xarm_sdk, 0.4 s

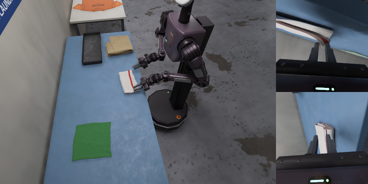R 380 -129 58, 89 -2 -46, -46 2 -89, 20. L 420 109 42, 88 -5 -47, -6 97 -23, 16. Base. Camera 576 941 1105, -13 -59 -80, -98 21 0
right.set_servo_cartesian([379.5, -128.5, 57.9, -117.1, 0.3, -91.5])
right.set_gripper_position(157)
left.set_servo_cartesian([419.9, 109.0, 41.6, -154.2, 58.5, -154.0])
left.set_gripper_position(127)
base.move(0.0, 0.0, 0.0)

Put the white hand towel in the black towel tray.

left.set_servo_cartesian([420.2, 114.3, 40.3, -154.4, 58.4, -154.2])
left.set_gripper_position(51)
